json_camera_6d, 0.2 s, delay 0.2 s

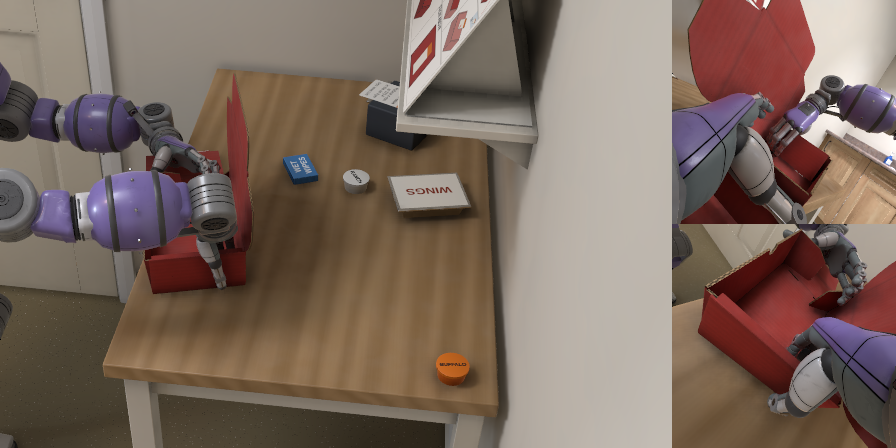R -196 84 1619, 14 84 53, -23 -49 84, 37, tips 15 24 124, 21 77 126, 4 74 125, -13 69 122. L -301 -62 1719, -20 77 -60, -91 8 41, 96, tips 16 36 106, 21 -130 107, 4 -131 108, -20 -128 106. Base. Camera 1892, 4 -78 -63
{"right": {"position": [-0.196, 0.084, 1.619], "rotation": [-0.963, 0.238, -0.126, -0.232, -0.490, 0.840], "gripper": 0.037, "thumb": [0.015, 0.024, 0.124], "index": [0.021, 0.077, 0.126], "middle": [0.004, 0.074, 0.125], "ring": [-0.013, 0.069, 0.122]}, "left": {"position": [-0.301, -0.062, 1.719], "rotation": [-0.365, -0.633, -0.682, -0.908, 0.081, 0.411], "gripper": 0.096, "thumb": [0.016, 0.036, 0.106], "index": [0.021, -0.130, 0.107], "middle": [0.004, -0.131, 0.108], "ring": [-0.020, -0.128, 0.106]}, "base": [0.000, 0.000, 0.000]}

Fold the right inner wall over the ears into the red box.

{"right": {"position": [-0.195, 0.091, 1.619], "rotation": [-0.969, 0.188, -0.162, -0.232, -0.453, 0.861], "gripper": 0.032, "thumb": [0.015, 0.029, 0.124], "index": [0.021, 0.077, 0.126], "middle": [0.004, 0.075, 0.125], "ring": [-0.012, 0.070, 0.122]}, "left": {"position": [-0.300, -0.058, 1.722], "rotation": [-0.327, -0.650, -0.686, -0.921, 0.054, 0.387], "gripper": 0.096, "thumb": [0.016, 0.036, 0.107], "index": [0.021, -0.130, 0.107], "middle": [0.004, -0.131, 0.107], "ring": [-0.023, -0.129, 0.106]}, "base": [0.000, 0.000, 0.000]}
